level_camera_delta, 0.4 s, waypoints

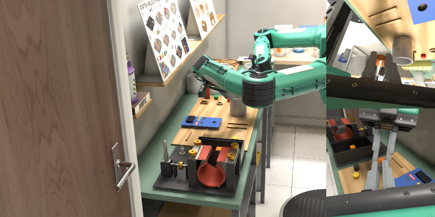R 264 667 1701, -72 27 -64, -69 -23 69, 7. L 233 681 1676, 52 78 33, -58 4 81, 16. Base. Camera 849, -3 39 92, 100 7 0

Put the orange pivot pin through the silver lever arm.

R502499502500500500520 L500500500499499501484 B500499500
